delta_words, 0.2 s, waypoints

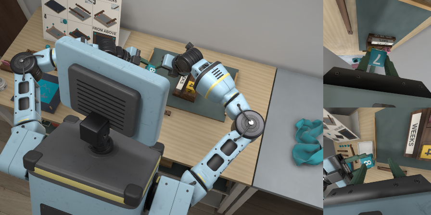R -4 1089 759, -44 81 38, 86 51 -9, 62. L -75 1119 779, 73 68 4, 20 -27 94, 39. Base. Camera 1295, -1 88 47, 100 2 0

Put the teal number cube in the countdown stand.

R right 0 tipaway 0 L right 26 down 9 away 4 tipaway 1 cw 3 tipleft 2 close 38 B500500500
